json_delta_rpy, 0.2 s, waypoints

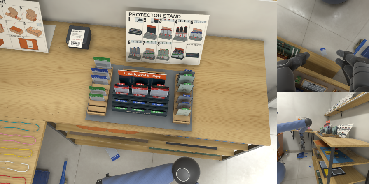R 588 116 494, 14 -3 -99, -27 96 -7, 84, tips 0 -54 177, 15 52 178, -15 53 178. Base. Camera 518 -47 2200, 36 0 -93, 1 -100 0

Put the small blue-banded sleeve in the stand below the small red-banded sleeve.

{"arm": {"position": {"x": 20.9, "y": 0.2, "z": -76.8}, "rotation": {"roll": 3.9, "pitch": -4.2, "yaw": 2.0}, "grip": 0.53, "thumb": {"thumb_x": 0.0, "thumb_y": 1.7, "thumb_z": 0.0}, "index": {"index_x": 0.0, "index_y": -1.2, "index_z": 0.0}, "middle": {"middle_x": 0.0, "middle_y": -2.0, "middle_z": 1.0}}, "base": {"forward": -0.2, "left": 0.1, "turn_left": 0.0}}
